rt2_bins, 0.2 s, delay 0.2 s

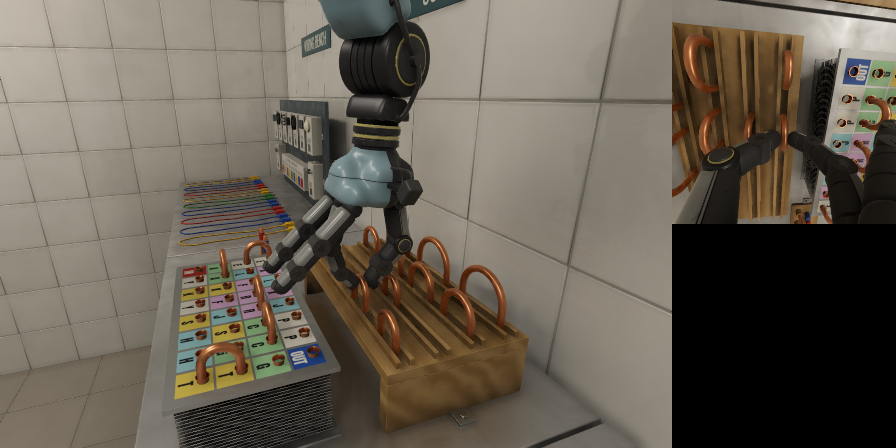R 703 -182 141, -10 -1 -99, -99 0 10, 7, tips 0 -16 175, 30 121 160, 0 14 177, -30 122 160. Camera 512 -628 382, 31 89 -32, 94 -33 -2

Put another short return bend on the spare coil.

0 102 124 143 128 128 128 255 128 128 128 128 126 128 128 128 128 128 126 129
